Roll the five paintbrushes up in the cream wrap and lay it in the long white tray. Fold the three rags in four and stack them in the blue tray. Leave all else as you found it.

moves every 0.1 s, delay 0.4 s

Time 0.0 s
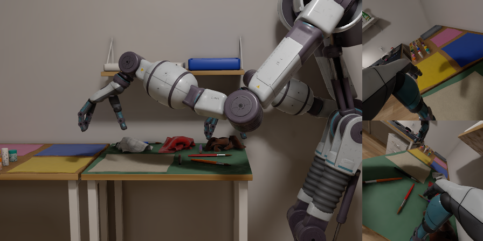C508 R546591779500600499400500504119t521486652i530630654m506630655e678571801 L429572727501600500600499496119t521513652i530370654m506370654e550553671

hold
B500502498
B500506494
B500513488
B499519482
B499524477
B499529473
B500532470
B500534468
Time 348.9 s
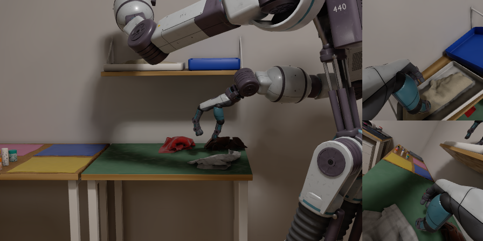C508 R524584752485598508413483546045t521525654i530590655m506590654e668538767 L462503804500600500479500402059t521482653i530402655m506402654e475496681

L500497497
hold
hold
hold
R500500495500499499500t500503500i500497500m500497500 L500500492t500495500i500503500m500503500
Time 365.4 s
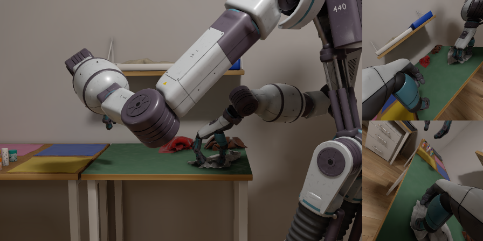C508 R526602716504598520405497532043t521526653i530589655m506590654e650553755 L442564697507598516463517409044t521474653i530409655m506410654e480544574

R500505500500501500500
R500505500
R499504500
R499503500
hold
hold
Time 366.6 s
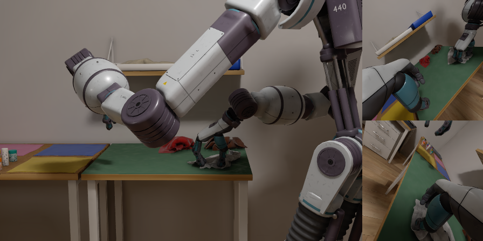C508 R526604717504598521406497533043t521526653i530589655m506590654e650555754 L442564697507598516463517409044t521474653i530409655m506410654e480544574

hold
Ri500501500
hold
hold
Rt500500501
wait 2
R500503501500500500500t500503500i500496500m500497501
Rt500506500i500495500m500496501
R500502501i500495500m500496500
Rt500506500i500494500m500494500
Rt501506500i500494500m500494500
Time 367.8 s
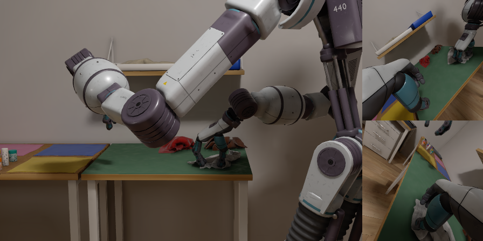C508 R526604716504598521406497533043t521527654i530590655m506590654e650555754 L442564697507598516463517409044t521474653i530409655m506410654e480544574

R501503500t501506500i500494500
Rt501506500i500494500m500494500
Rt500507500i500494500m500494500
Rt500507499i500493499m500494499
Rt500506499i500492499m500494499
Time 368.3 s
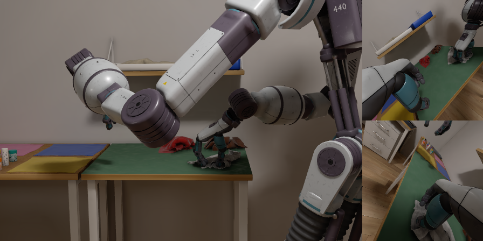C508 R526604717504598520406497533030t521532654i530583655m506583655e650555754 L442564697507598516463517409044t521474653i530409655m506410654e480544574

Rt500506499i500493499m500494499
R501503500t500504500i500494500m500495500
Rt500503500i500494500m500496500
Rt500503500i500494499m500496500
Rt500504500i500492499m500496500
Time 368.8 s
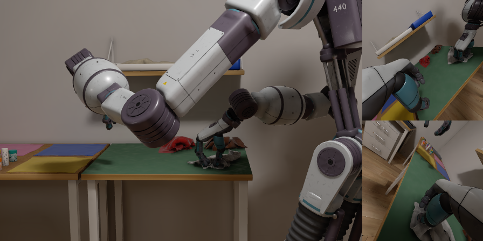C508 R526604717504598521406497533014t521541653i529576655m506574654e650555754 L442564697507598516463517409044t521474653i530409655m506410654e480544574

Rt500504500i501493499m500496500
Rt500504500m500496500
Rt500505500i500493499m500495500
Rt500505500m500495500
Rt500507500i500493499
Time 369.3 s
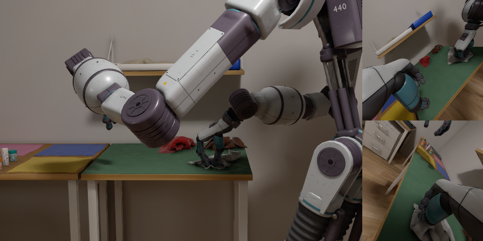C508 R526604717504598521406497533002t521547653i529570655m506567654e650555754 L442564697507598516463517409044t521474653i530409655m506410654e480544574

R501503500t501508498i500494498m500498499
Rt501516495i500489496m500495497
Rt502523492i499485494m501491496
Rt503524492i499486495m501491496
Rt503523492
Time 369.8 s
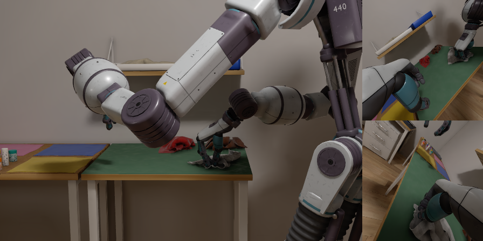C508 R526604717504598521406497533000t521548655i530566656m506563656e650555754 L442564697507598516463517409044t521474653i530409655m506410654e480544574

R501503500
hold
hold
hold
hold
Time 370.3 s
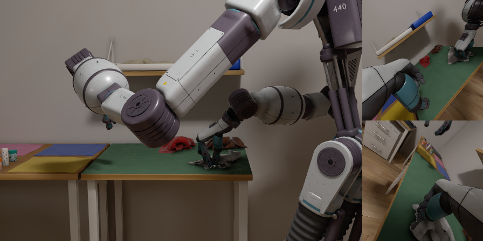C508 R526604717504598521406497533000t520549655i531559654m506563655e650555754 L442564697507598516463517409044t521474653i530409655m506410654e480544574

hold
R500504500
hold
R501503500
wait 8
R500501501
R500497501
R500492501
R500488501t503518494i499494497m501493497
R499486501t502513496i499497499m501495498
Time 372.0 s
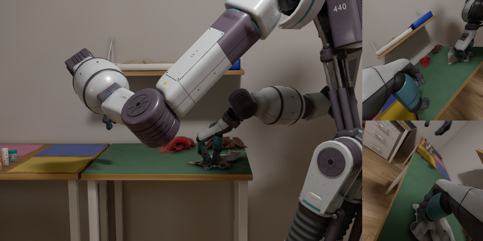C508 R526604717504598521406497533000t520549654i531559654m505563655e650555754 L442564697507598516463517409044t521474653i530409655m506410654e480544574

R499485501
R499485500
R499486500
R499489501i499495498
R499492501
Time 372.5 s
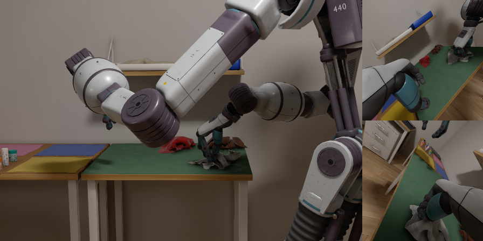C508 R526599717504598521406497533000t520549655i530560654m506563656e649554755 L442563697507598516463517409044t521474653i530409655m506410654e480544574

hold
hold
hold
hold
R499495501499500500500e498497505
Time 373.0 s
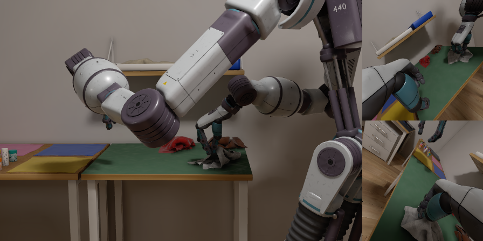C508 R525593718504598521406497533000t520549655i530561654m506563656e648553756 L442564697507598516463517409044t521474653i530409655m506410654e480544574

R498489501498500500500e497495507
R497483503497500500500
R495479504496500501500
R492477505495500501500
R491478505495500501500
R490479505496500501500
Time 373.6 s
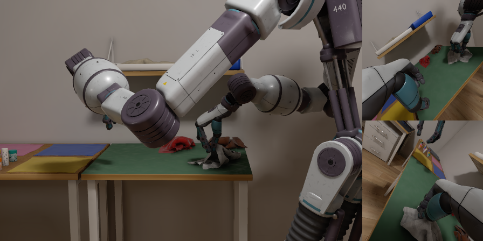C508 R525590718504598519406498533000t520549655i530561654m506563656e647552758 L442564697507598516463517409044t521474653i530409655m506410654e480544574

R489480505496501501500
R488480506497501500500e486494507
R486482507497501500500e484494507
R484482507497502501500e483496505
R483484506497502501500
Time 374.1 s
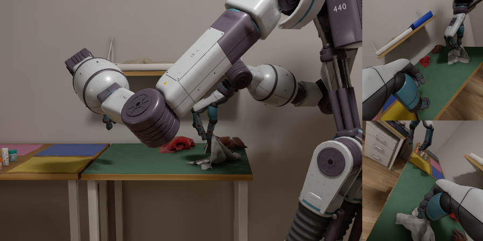C508 R521579720502599511406498533000t520549655i530561654m506563656e643549761 L442564697507598516463517409044t521474653i530409655m506410654e480544574

R481483507497501501500
R480485507497501500500
R479487507498502501500
R479489506498501501500
R483491506498501501500
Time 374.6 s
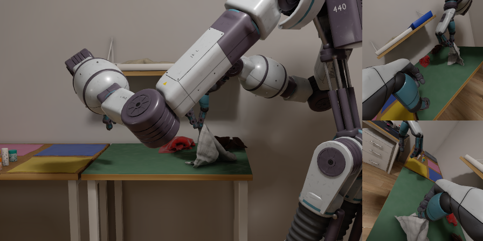C508 R513569723501600505407499536000t520549655i530561654m506563656e635547764 L442564697507599516463517409044t521474653i530409655m506410654e480544574

R488493504
R494498502
R498499501
hold
hold
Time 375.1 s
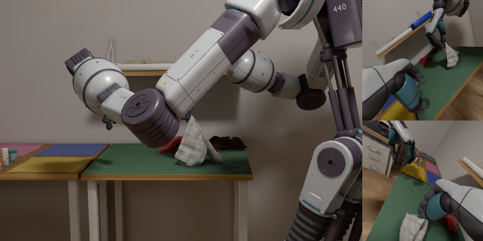C508 R502562727500600500407500538000t520549655i530561654m506563656e625546764 L442564697507599516463517409044t521474653i530409655m506410654e480544574

hold
hold
hold
hold
hold
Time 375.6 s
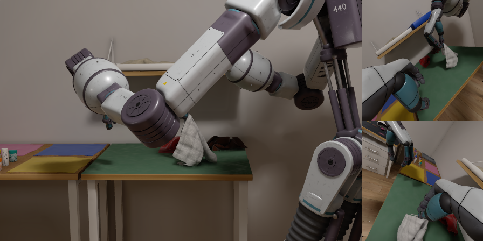C508 R501561728500600500407500538000t520549655i530561654m506563656e624546764 L442564697507598516463517409044t521474653i530409655m506410654e480544574

hold
hold
hold
hold
hold
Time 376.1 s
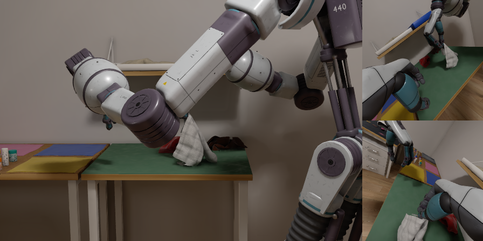C508 R501561728500600500407500538000t520549655i530561654m506563656e624546764 L442564697507598516463517409044t521474653i530409655m506410654e480544574

L501501503499500497500t500499500i500502500m500501500
L502503507498499494500t500496500i500505500m500505500
L504505511497498492500i500505500
L506507513496498489500t500499500i500501500m499500500
L507507514496498488500t500493499i500504499m500501499
R500500500499500500500 L508508514496497487500t500499500i500501500m500501500
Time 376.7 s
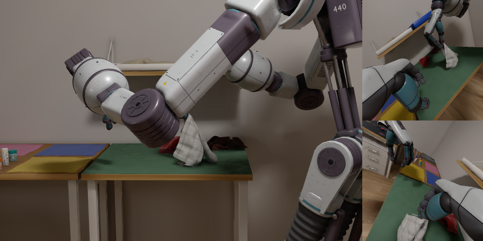C508 R501561728500600500407500538000t520549655i530561654m506563656e624546764 L442564698508598515463517409044t521474653i530410655m506410654e479544575

L510509514495497487500t500497500i500503500
L511510514495497487500t501493499i500506499m500504500
L512511515495497487500t500501500i500501500m500499500
L512512514495497487500i500498500m500499500
L513511513496497487500t499505501
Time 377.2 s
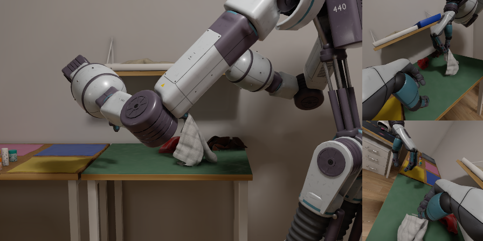C508 R501561728500600500407500538000t520549655i530561654m506563656e624546764 L446567704528596509471517406032t522468653i530416654m506414654e478546585

L514513513496497487500
L515513513496497487500
L515513513495497488500
L516514513495497488500
L517514512496497487500
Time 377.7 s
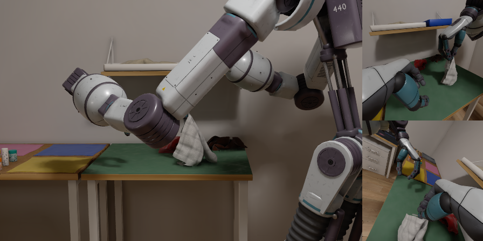C508 R501561728500600500407500538000t520549655i530561654m506563656e624546764 L454573711550586502480514403033t521468653i530416654m506414654e480549595

L517515512496497487500
L517515512495497487500
L519515512496497487500
L521517511497498487500
L522518510497498487500
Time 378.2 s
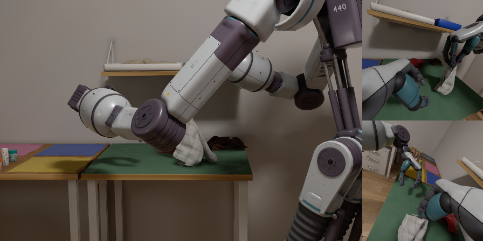C508 R501561728500600500407500538000t520549655i530561654m506563656e624546764 L464579718570572498488509401034t521470653i530415654m506414654e484553603

L522517509497498488500
L518514507498499491500
L513510506498499493500
L507505503
hold
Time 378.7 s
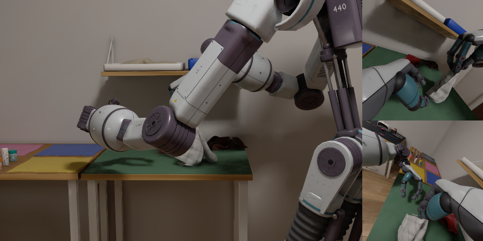C508 R501561728500600500407500538000t520549655i530561654m506563656e624546764 L476587724585552496494503400034t521470653i530415654m506414654e491559610

hold
hold
L508504500
L516508500
L520510500
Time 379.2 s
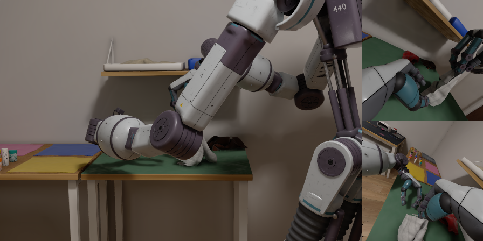C508 R501561728500600500407500538000t520549655i530561654m506563656e624546764 L482591727591542496496500400034t521470653i530415654m506414654e495561612

L519508500
L519509500
L518509500
L511505500
hold
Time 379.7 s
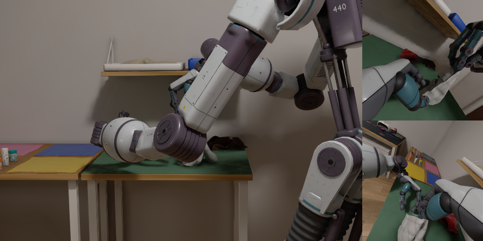C508 R501561728500600500407500538000t520549655i530561654m506563656e624546764 L487594726591542496496500400034t521470653i530415654m506414654e498563610

hold
hold
hold
Lt500496500i500502500m500503500
Lt500494500i500504500m500504500
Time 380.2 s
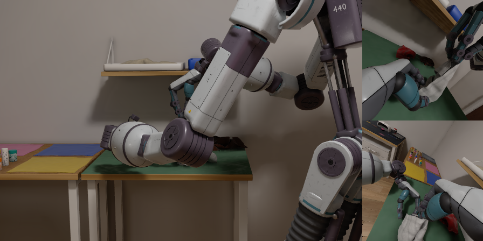C508 R501561728500600500407500538000t520549655i530561654m506563656e624546764 L495597726590542496496500400034t521470653i530415654m506414654e502566608

Lt500494500m500504500
Lt500495500i500504500m500504500
Lt500496500i500504500m500504500
Lt500496500i500504500m500504500
Lt500496500i500504500m500504500
Lt500496500i500504500m500504500
Lt500496500i500504500m500504500
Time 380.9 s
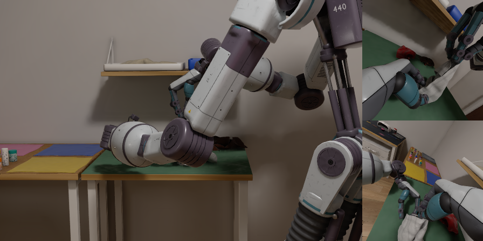C508 R501561728500600500407500538000t520549655i530561654m506563656e624546764 L494597726590542496496500400024t521463653i530419654m506419654e502566608

Lt500496500i500504500m500504500
Lt500496500i500504500m500505500
Lt500496500i500504500m500505500
Lt500496500i500505500m500505500
Lt500496500i500505500m500505500
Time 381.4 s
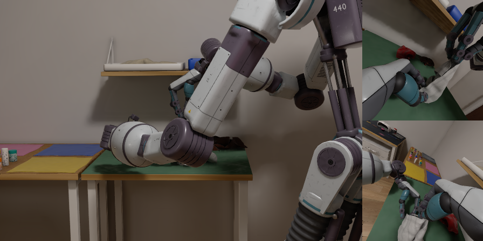C508 R501561728500600500407500538000t520549655i530561654m506563656e624546764 L494597726590542496496500400012t522458653i530425654m506425654e502566608

Lt499496500i500505500m500505500
Lt499495500i500505500m500505500
Lt500494500i500506500m500505500
Li500506499m500502500
Lt501489497i499508498m500503499
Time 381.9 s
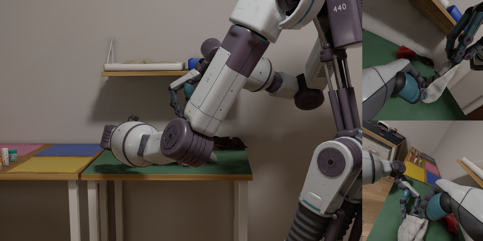C508 R501561728500600500407500538000t520549655i530561654m506563656e624546764 L494597726590542496496500400000t522452653i530432655m506432654e502566608

Lt502482493i499513495m501506497
Lt502476491i499516493m501508496
Li499516494
Lt502477492
Lm500506497
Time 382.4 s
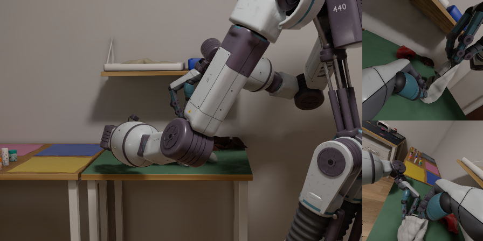C508 R501561728500600500407500538000t520549655i530561654m506563656e624546764 L494597726590542496496500400000t521451655i530434656m506437655e502566608

hold
hold
hold
hold
hold
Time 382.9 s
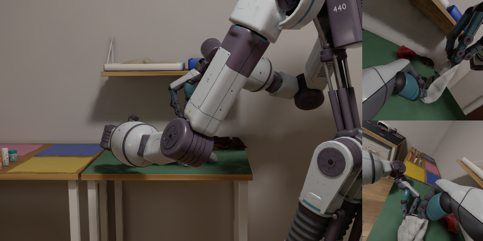C508 R501561728500600500407500538000t520549655i530561654m506563656e624546764 L494597726590542496496500400000t521450654i530434656m506438654e502566608

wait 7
L495497501500500501500
R500499500 L489492501500500504500
R500498500 L483487501500500506500
R500497500 L480484501500500507500
R500496500501500499500 L479480502500500509500
R500495500 L480477502500500510500
R500495500 L482476502499500510500
R500494500 L484475502499499510500
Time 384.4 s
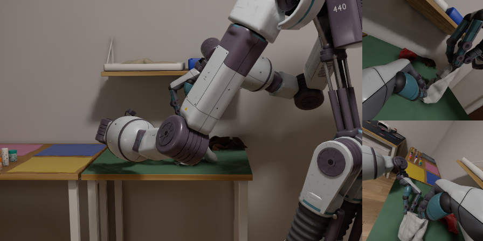C508 R501561728500600500407500538000t520549655i530561654m506563656e624546764 L489594727588548496496500400000t521450654i530434656m505438654e499564608

R500492501 L485473502500499510500
R501491501 L486471502500499510500
R501489502 L488469503500499510500
R501488502e497494505 L489469503499499510500
R501489501e497494505 L492469503499499511500
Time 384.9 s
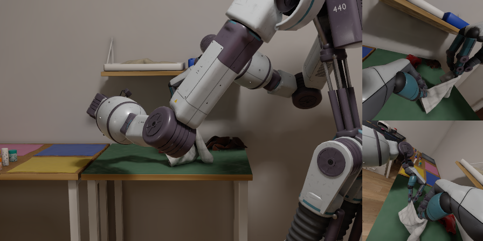C508 R501558728501600500407500538000t520549655i530561654m506563656e622545765 L478582728577564497497499400000t521450654i530434656m505439654e490558608

R500489501e496495504 L494470503499499511500
R500489502 L496470502499499511500
R500489502 L497468502500499511500
R500489502 L498468502500498511500
R499489502 L499469502499498511500
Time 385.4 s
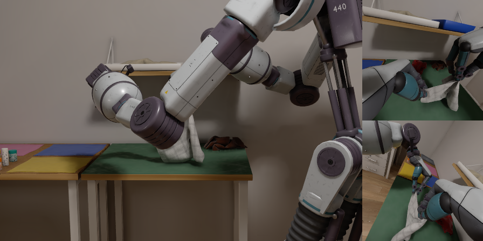C508 R501552729501600500407500538000t520549655i530561654m506563656e620542767 L472565730563578497499498400000t521450654i530434656m505439654e482552606

R499489502 L500470502499499511500
R500490502 L500472502500499510500
R500492502 L500477501500499508500
R499494501 L500483501500499506500
R499496500m500494497 L500491501
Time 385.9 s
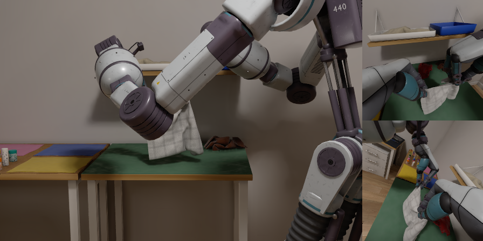C508 R501546729501600501407500538000t520549655i530561654m506563656e618540768 L470549731545589498503497400000t521450654i530434656m505439654e475545606

hold
hold
L500500500
hold
hold
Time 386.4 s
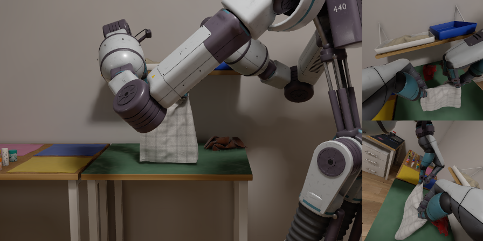C508 R501542730501600500407500538000t520549655i530561654m506563656e616539769 L469540732534594499504497400000t521450654i530434656m505439654e471540608

hold
hold
hold
hold
hold
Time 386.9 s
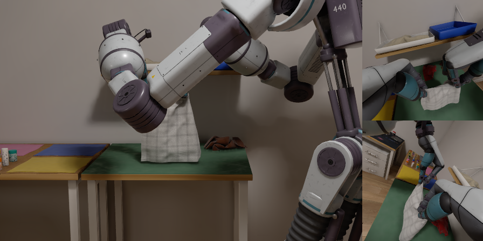C508 R501542730501600501407500538000t520549654i530561654m505563656e616539769 L469540732535594499504497400000t521450654i530434656m505439654e471540608

hold
hold
hold
hold
hold
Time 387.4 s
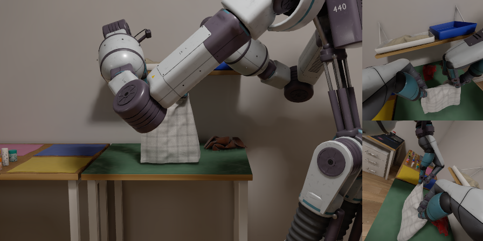C508 R501542730501600501407500538000t520549654i530561654m505563656e616539769 L469540732535594499504497400000t521450654i530434656m505439654e471540608

hold
hold
hold
hold
hold
